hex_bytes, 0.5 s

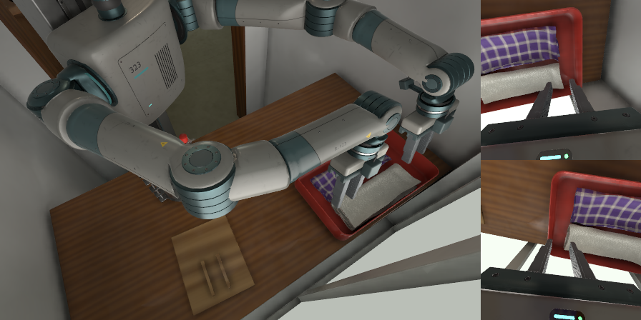R 251 614 250, 3 96 -27, 86 11 50, 41. L 478 614 383, 23 96 -14, 84 -13 52, 41. Base. Camera 1527, -3 86 52, 100 3 0

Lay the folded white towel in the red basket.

B825DD48781D7F8809873B8369E41B8017F080387C800800800
